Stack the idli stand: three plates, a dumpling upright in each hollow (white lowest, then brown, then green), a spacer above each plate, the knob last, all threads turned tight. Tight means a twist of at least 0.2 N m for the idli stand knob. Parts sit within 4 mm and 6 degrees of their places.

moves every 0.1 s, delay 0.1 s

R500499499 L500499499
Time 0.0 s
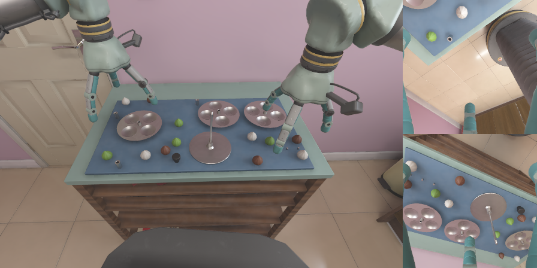C546 R551579333500600500400500506142t500418647i571541647m429541647e611536299 L449574351500600500600500494142t500582647i571459647m429459647e395529309

B503500500
B510499499
B521498498
L501500502 B531497496
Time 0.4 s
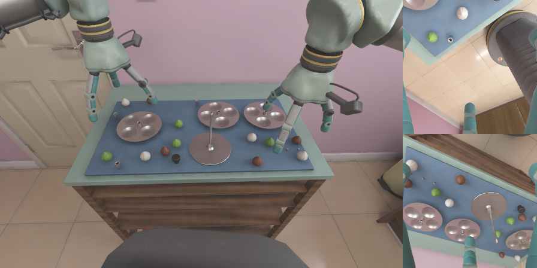C546 R551579334500600500400500506142t500418647i571541647m429541647e612536302 L450574352500600501600500493142t500582647i571459647m429459647e396529311

B540497495
B546496495
B549496495
B549495495
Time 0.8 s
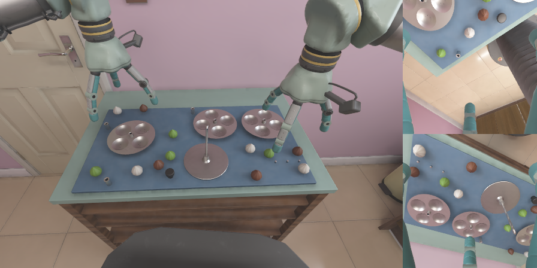C546 R551580333500600499400500506142t500418647i571541647m429541647e611536299 L450574352500600500600500493142t500582647i571459647m429459647e395529309

B547496494
B543496495
B536497496
B528498497
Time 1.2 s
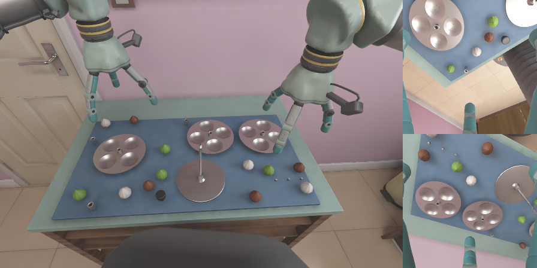C546 R551579332500600500400500506142t500418647i571541647m429541647e611536298 L449574351500600500600500493142t500582647i571459647m429459647e395529307

B518499498
hold
hold
hold
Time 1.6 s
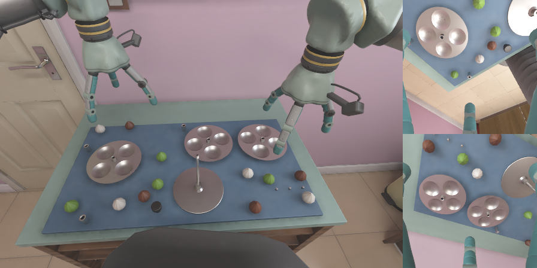C546 R551579332500600500400500506142t500418647i571541647m429541647e611536297 L449574350500600500600500493142t500582647i571459647m429459647e394529307

hold
hold
hold
hold
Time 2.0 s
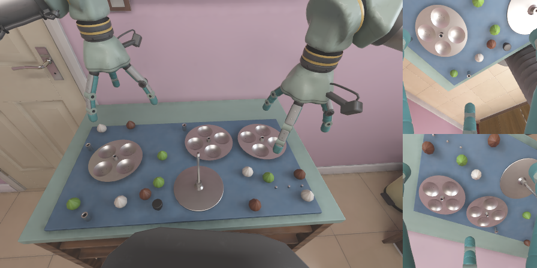C546 R551579333500600500400500507142t500418647i571541647m429541647e611536300 L449574352500600500600500494142t500582647i571459647m429459647e395529309

hold
hold
R499502498500499500500t500505500i496498500m504498500 L498502498500498500500t500495500i495503500m505503500
R498506500500498500500t500512500i490494500m510494500 L497506499500495500500t500488500i489506500m511506500
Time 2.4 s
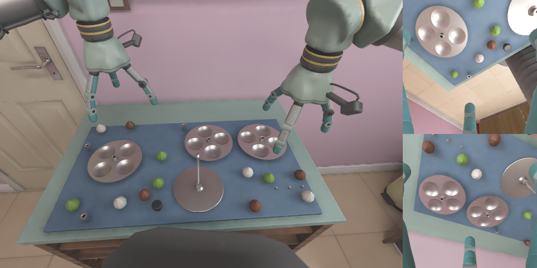C546 R551579333500600500400500506142t500419647i570540647m430540647e611536299 L449574351500600500600500494142t500581647i570460647m430460647e395529309

R498510502500497500500t500511500i490494500m510494500 L494512501500492500500t500488500i490506500m510506500
R498511502500497500500t500509499i491495499m509495499 L493514501500490500500t500491500i491505500m509505500
R498512502500496501500t500506500i491495500m509495500 L491517500500488500500t500494500i490506500m510506500
R497513501500496501500t500505500i490494500m510494500 L490519500500486500500t500495500i490506500m510506500
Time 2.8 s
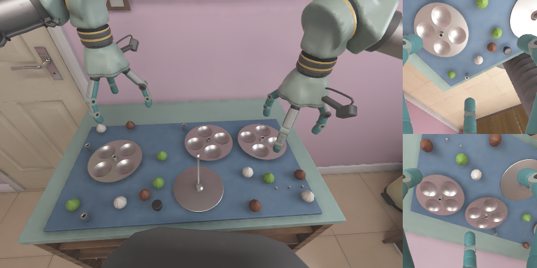C546 R551583334500600499400500503117t500433647i557533647m443533647e611538300 L447578352500600500600500504116t500567647i557467647m443467647e393532308

R496516501500495501500t500506500i490494500m510494500 L489521500500485500500t500495500i491505500m509505500
R496519502501494500500t500507500i490494500m510494500 L489522500500484500500t500493500i490506500m510506500
R495522503501493500500t500508500i490494500m510494500 L489523500500484500500t500492500i490506500m510506500
R495523504501493501500t500508500i490494500m510494500 L489523501500483500500t500492500i490506500m510506500
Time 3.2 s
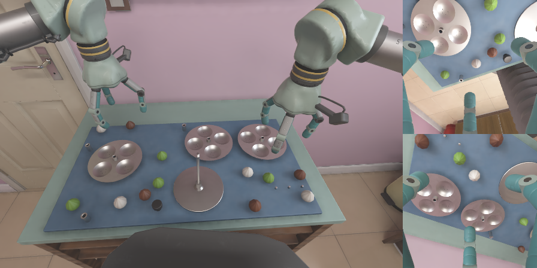C546 R549589335499600500400499497093t500441647i545526647m455526647e611542301 L444586352500600500598500521092t500559647i545474647m455474647e390538308

R495523504500493501500t500508500i490494500m510494500 L488523501501483500500t500492500i490506500m510506500
R495523503500493501500t500508500i490494500m510494500 L488522501501483500500t500491500i490506500m510506500
R495524503500493501500t500509500i491495500m509495500 L488523500500484500500t500491500i491505500m509505500
R495524503500493501500t500511500i495497500m505497500 L488523500500484500500t500490500i495503500m505503500
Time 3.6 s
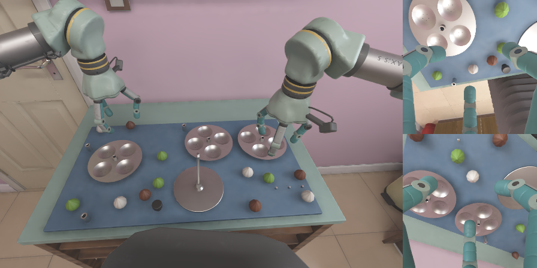C546 R547597336498600500401498489068t500451647i533519647m467519647e610547302 L440594353500600500592500539067t500548647i533481647m467481647e387543306

R495524503500493501500t500512500i496498500m504498500 L489523500500484500500t500488500i497502500m503502500
R495524504500492501500t500505500 L489523500500484500500t500495499i498501499m502501499
R495524504500492501500t500503499i493496498m507496498 L489522501500484500500t500497499i493504498m507504498
R495525504500492501500t500504500i499500500m501500500 L488523501500483500500t500496500i499500500m501500500
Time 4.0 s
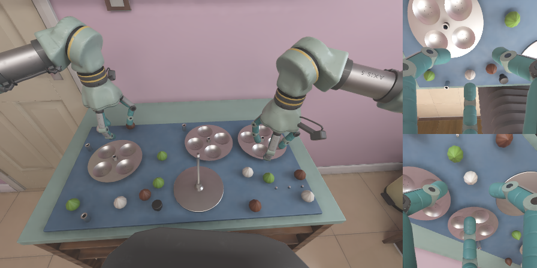C546 R546605338497600499402497480055t500461647i529517647m471517647e609552304 L436602353500600500583500555055t500539646i529483646m471483646e385549305

R495524503501493500500t500504499i497499499m503499499 L489523501500483500500t500497500i498501500m502501500
R495524503501493500500t500506499i495497499m505497499 L489523501500483501500t500493499i495503499m505503499
R495524503501493501500t500502500i502501500m498501500 L489523500500484501500t500499500i501500500m499500500
R495524503500493501500i504502501m496502501 L488522500500484500500t500499500i503498500m497498500
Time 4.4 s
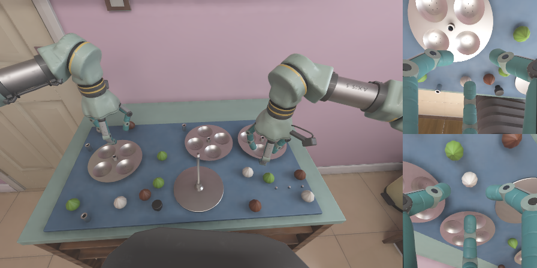C546 R544614339497600499404497472045t500467646i525515646m475515646e607557305 L432610354500600500571500570045t500534646i525486646m475486646e384554303

R496523504500493501500 L488522500501484500500
R496523503500493501500 L488522501501483500500i503498501m497498501
R496522503500493501500 L489523501501483500500
R496522503500493501500 L489523501500483500500
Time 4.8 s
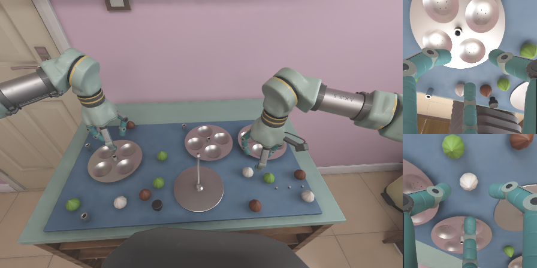C546 R542622341496600499407496465053t500466646i530517647m470517647e606562305 L428617355500600500557500582053t500534646i530483647m470483647e382559301

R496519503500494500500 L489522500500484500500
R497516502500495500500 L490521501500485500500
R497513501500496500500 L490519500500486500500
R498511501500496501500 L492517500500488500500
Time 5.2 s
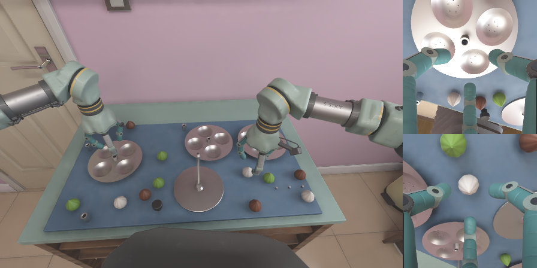C546 R541628342496600498409495459053t500466646i530517647m470517647e604565306 L425625355500600500542500591053t500534646i530482647m470482647e381563300

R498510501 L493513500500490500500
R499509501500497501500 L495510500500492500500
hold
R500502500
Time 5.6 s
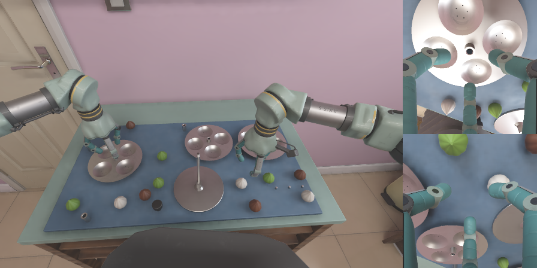C546 R540631342495600498410495456053t500466646i530517647m470517647e603567306 L423629356500600500533500595053t500534646i530482647m470482647e380566299

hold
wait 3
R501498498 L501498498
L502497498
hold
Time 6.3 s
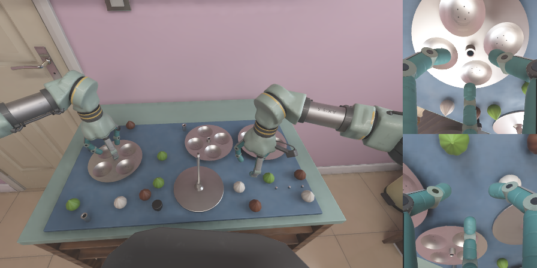C546 R540631342495600498411494456053t500466646i530517647m470517647e603567306 L423629356500600500532500595053t500534646i530482647m470482647e380566299

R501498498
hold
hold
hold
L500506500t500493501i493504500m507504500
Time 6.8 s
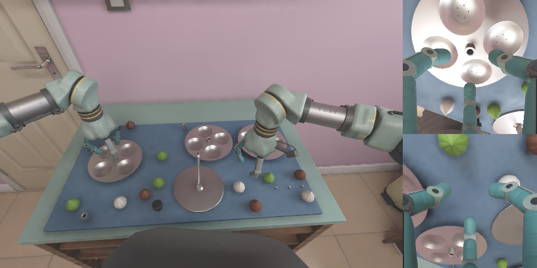C546 R540631342495600498411494456053t500466646i530517647m470517647e603567306 L423629355500600500532500595053t500534646i530482647m470482647e380566299

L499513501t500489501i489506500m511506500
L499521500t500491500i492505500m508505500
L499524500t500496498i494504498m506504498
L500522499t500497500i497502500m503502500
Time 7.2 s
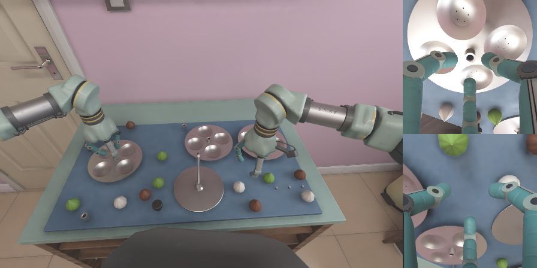C546 R540631342495600498411494456053t500466646i530517647m470517647e603567306 L422635356500600500532500595032t500524646i521488647m479488647e381569299

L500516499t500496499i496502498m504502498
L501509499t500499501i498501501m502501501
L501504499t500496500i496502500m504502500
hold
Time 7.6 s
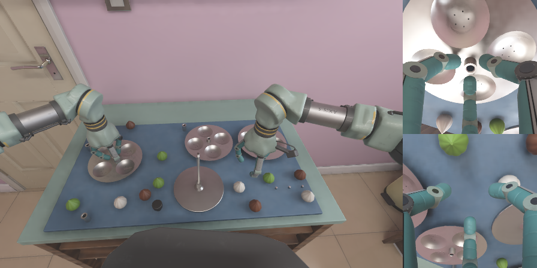C546 R540631342495600498411494456053t500466646i530517647m470517647e603567306 L422639356500600500532500595026t500521647i518490647m482490647e381571299

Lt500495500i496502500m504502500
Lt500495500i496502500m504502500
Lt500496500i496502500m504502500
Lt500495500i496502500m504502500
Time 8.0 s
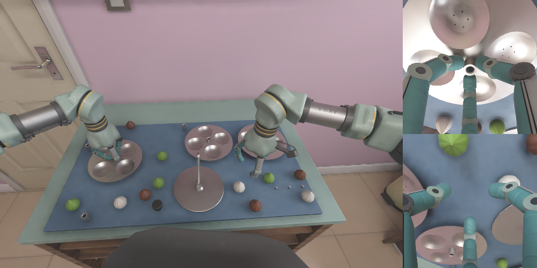C546 R540631342495600498411494456053t500466646i530517647m470517647e603567306 L422639356500600500532500595015t500515647i513492647m487492647e381571299

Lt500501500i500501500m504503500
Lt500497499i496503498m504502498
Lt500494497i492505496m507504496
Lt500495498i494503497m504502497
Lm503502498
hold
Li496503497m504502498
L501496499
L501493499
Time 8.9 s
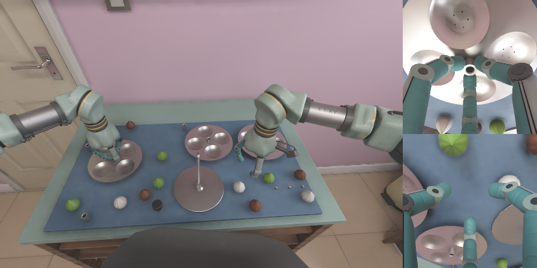C546 R540631342495600498411494456053t500466646i530517647m470517647e603567306 L422640356500600500532500595013t500515647i513492646m488493646e381571299

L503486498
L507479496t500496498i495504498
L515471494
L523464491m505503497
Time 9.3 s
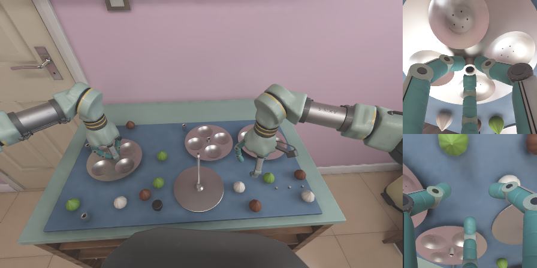C546 R540631342495600498411494456053t500466646i530517647m470517647e603567306 L424636355500600500532500595013t500515647i513492646m488493646e381569299

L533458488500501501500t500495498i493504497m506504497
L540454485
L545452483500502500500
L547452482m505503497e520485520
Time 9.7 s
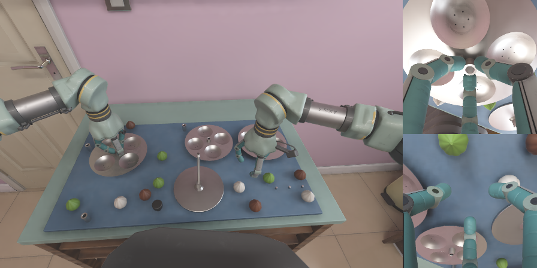C546 R540631342495600498411495456053t500466646i530517647m470517647e603567306 L434623352500600500533500594013t500515647i513492647m488493646e384563303

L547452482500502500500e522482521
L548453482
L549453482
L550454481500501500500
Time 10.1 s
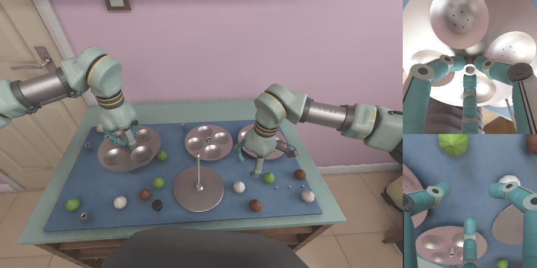C546 R540631342495600498411495456053t500466646i530517647m470517647e603567306 L449608347500600500535500594013t500515647i513492647m488493646e391556310

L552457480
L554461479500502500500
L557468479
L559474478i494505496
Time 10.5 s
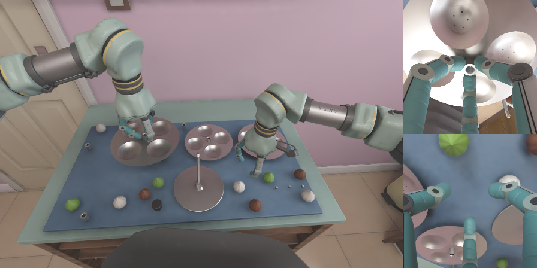C546 R540631342495600498411494456053t500466646i530517647m470517647e603567306 L465594341500600501536500593013t500515647i513492647m488493646e403548317

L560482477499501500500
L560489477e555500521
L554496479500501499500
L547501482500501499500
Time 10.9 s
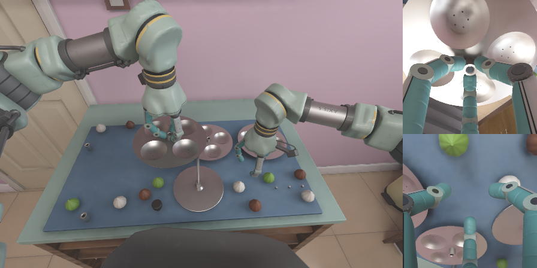C546 R540631342495600498411494456053t500466646i530517647m470517647e603567306 L482589335499600500537500593013t500515647i513493646m488493646e416546323

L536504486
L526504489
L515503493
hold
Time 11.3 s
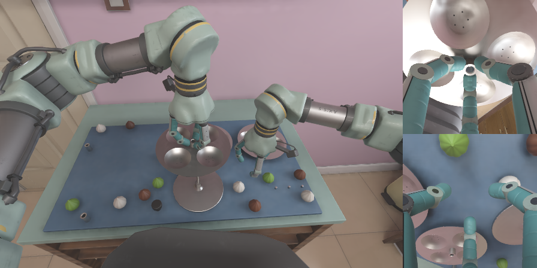C546 R540631342495600498411494456053t500466646i530517647m470517647e603567306 L496590330500600500538500593013t500515647i513493646m488493646e429549327

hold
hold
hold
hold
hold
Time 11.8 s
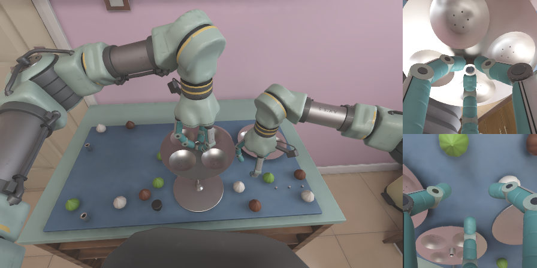C546 R540631342495600498411494456053t500466646i530517647m470517647e603567306 L498591329500600500538500593013t500515647i513493646m488493646e430549327

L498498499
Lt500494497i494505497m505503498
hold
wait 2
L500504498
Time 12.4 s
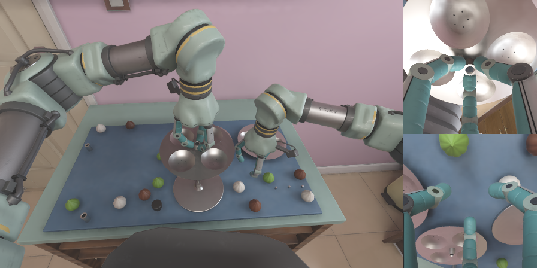C546 R540631342495600498411494456053t500466646i530517647m470517647e603567306 L497591329500600500538500593013t500514646i513493646m488493646e429549327

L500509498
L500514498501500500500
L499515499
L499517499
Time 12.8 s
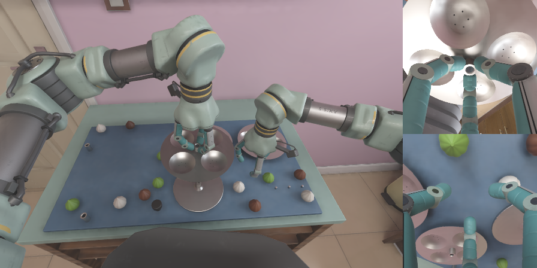C546 R540631342495600498411494456053t500466646i530517647m470517647e603567306 L497593329500600500538500593013t500514646i513493646m488493646e429551327

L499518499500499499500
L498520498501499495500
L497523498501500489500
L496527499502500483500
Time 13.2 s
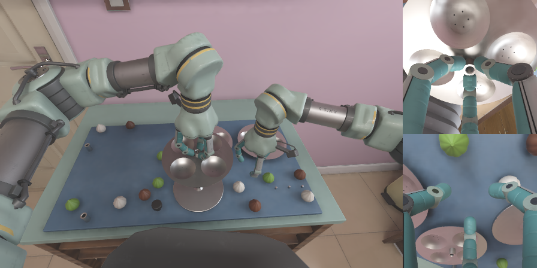C546 R540631342495600498411494456053t500466646i530517647m470517647e603567306 L497600329503600501537498593013t500514646i513493646m488493646e426558326

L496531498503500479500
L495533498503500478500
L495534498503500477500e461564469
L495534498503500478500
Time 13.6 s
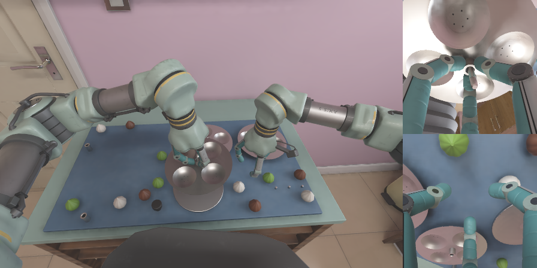C546 R540631342495600498411494456053t500466646i530517647m470517647e603567306 L497611329525597504536487593013t500515646i513493646m488493646e414576319

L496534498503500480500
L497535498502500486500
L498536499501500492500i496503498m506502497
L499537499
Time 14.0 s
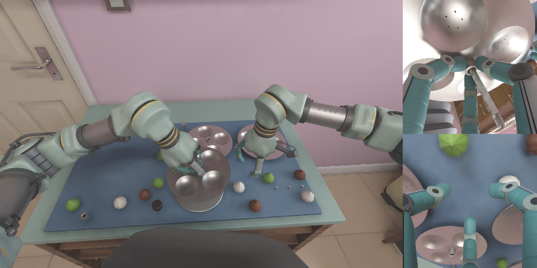C546 R540631342495600498411494456053t500466646i530517647m470517647e603567306 L497622329544590506532478592013t500516647i511494645m487494647e406593309

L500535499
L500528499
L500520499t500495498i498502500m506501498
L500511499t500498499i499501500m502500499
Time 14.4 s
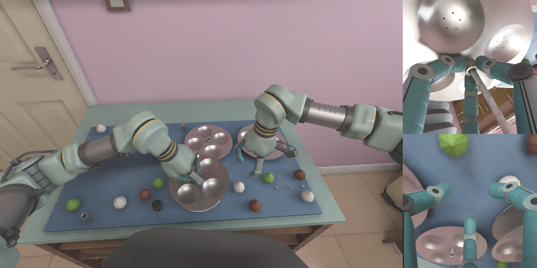C546 R540631342495600498411494456053t500466646i530517647m470517647e603567306 L496632329546589506532477592013t500516647i511493645m486494647e405598305

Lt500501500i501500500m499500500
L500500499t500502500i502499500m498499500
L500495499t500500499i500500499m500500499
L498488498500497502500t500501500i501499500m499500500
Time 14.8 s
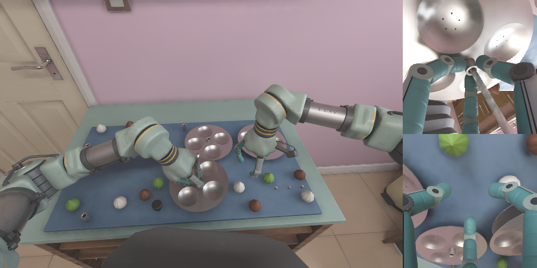C546 R540631342495600498411494456053t500466646i530517647m470517647e603567306 L496634329545589506532477592017t500518647i512493645m484493647e405599305

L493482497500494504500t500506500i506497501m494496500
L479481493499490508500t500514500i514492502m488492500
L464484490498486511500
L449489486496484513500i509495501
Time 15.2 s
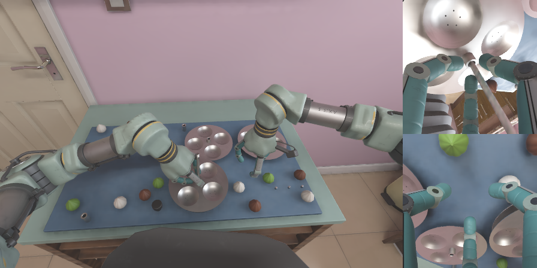C546 R540631342495600498411494456053t500466646i530517647m470517647e603567306 L493630328540591509526479594035t500527647i520488646m477488647e403594306

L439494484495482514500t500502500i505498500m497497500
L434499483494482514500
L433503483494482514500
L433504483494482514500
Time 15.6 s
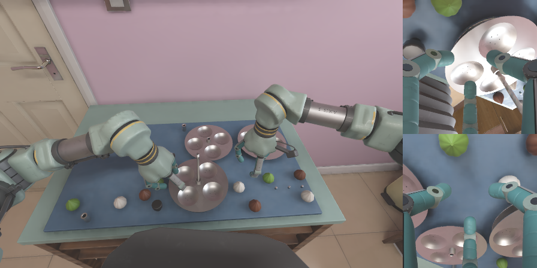C546 R540631342495600498411494456053t500466646i530517647m470517647e603567306 L473628324524597510510487599046t500532647i527485646m473485647e391587302

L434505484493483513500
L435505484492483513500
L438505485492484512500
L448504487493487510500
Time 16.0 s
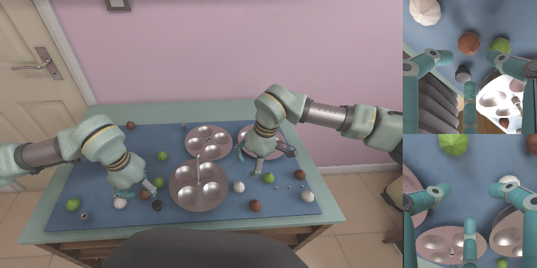C546 R540631342495600498411494456053t500466646i530517647m470517647e603567306 L451631319508599506492495600047t500532647i527485646m473484647e379581293

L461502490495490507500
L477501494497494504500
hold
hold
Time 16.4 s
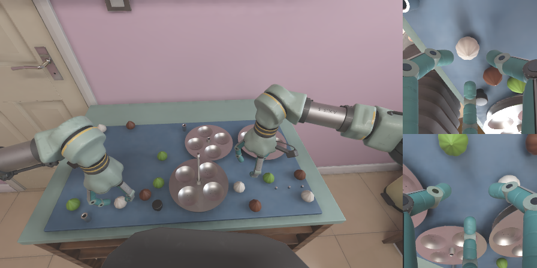C546 R540631342495600498411494456053t500466646i530517647m470517647e603567306 L439632316501600501481500598047t500532647i527485646m473484647e374578287

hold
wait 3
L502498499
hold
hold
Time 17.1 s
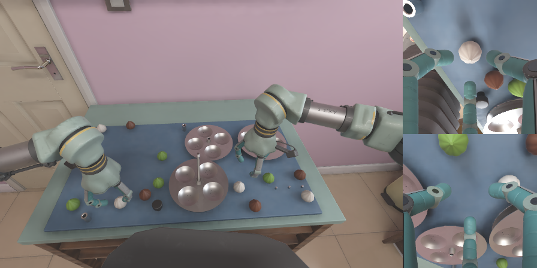C546 R540631342495600498411494456053t500466646i530517647m470517647e603567306 L438632316500600500480500598047t500532647i527485646m473484647e374578288

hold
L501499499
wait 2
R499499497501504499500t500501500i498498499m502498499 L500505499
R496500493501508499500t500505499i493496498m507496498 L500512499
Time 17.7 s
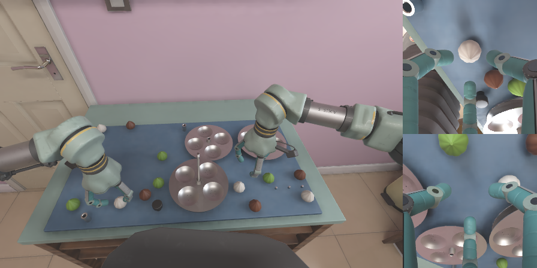C546 R540631342495600498410495456052t500466646i529517647m471517647e603567306 L438632316500600500480500598047t500532647i527485646m473484647e374578288

R492500487501514499500t500501500i498499500m502499500 L500520499
R488500482500518499500t500504499i495497499m505497499 L500524499
R485500478500522498500t500500501i500500501m500500501 L500521499
R484500476500524498500i501501501m499501501 L500516498t500495500i497502500m504502500
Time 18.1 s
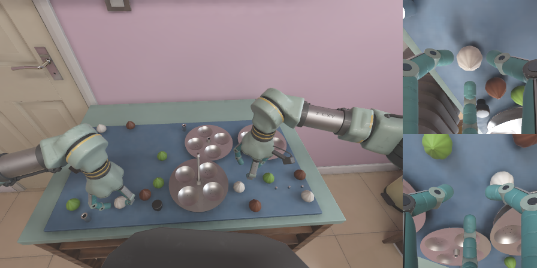C546 R537632338496600499404496473042t500470646i525514646m475514646e602569307 L438639316500600500480500598047t500532647i527485646m473484647e375582286

R484500477501524497500 L500509499t500494500i496502500m505503500
R485499478501523498500 L500505499t500494500i496502500m505503500
R488499481500519498500 Lt500494500i496502500m505503500
R491499485500515499500 Lt500494500i496502500m505503500
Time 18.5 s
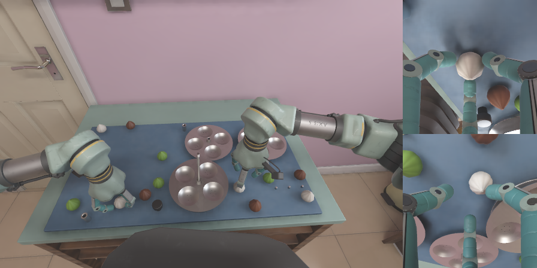C546 R532632331499600501400499499046t500469647i526516647m474515647e599572308 L438642316500600500480500598035t500524647i523487646m478487647e375583286

R495499491 Lt500494500i496502500m505503500
R498499495 Lt500498499i499500500m502501499
Lt500495498i496503498m506504497
Lt500493497i493504497m509505496
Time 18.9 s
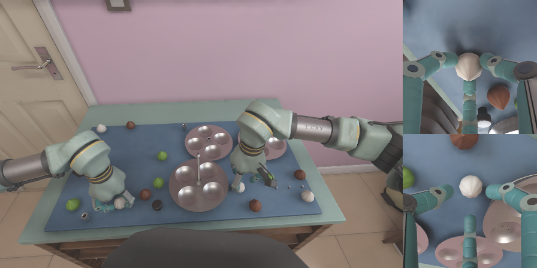C546 R531632329500600501400500506046t500469647i526516647m474516647e598573308 L438642316500600500480500598032t500522647i522487647m479488647e375583286

R500499499500500500500 Lm508505496
Lt500495498i494503498m507504497
Lt500496498i496503498m505504498
R501499499 Lm505503498
L501496499
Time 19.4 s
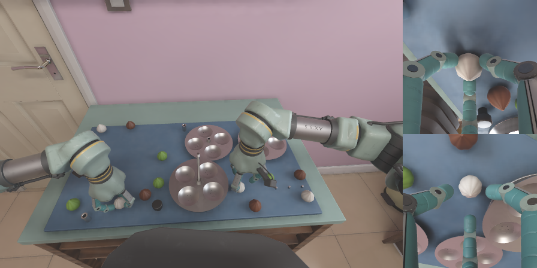C546 R531632329500600500400500506046t500469647i526516647m474516647e598573308 L438642316500600500480500598030t500522647i521488646m480488647e375583285

L502491499
L506481499500499500500
L514472499501498500500
L531468500501497499500
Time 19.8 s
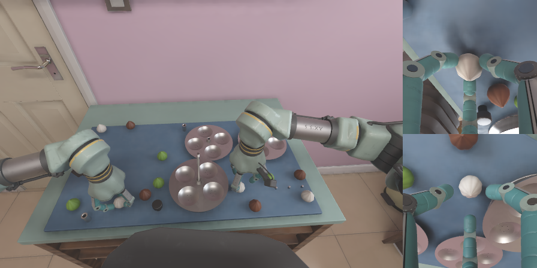C546 R531632329500600500400500506046t500469647i526516647m474516647e598573308 L439639316500600500480500598030t500522646i521488646m480488647e375582287

L547469499501496499500
L561475499501495499500
L568481498501495499500e556506552
L571487499501495499500e561499552
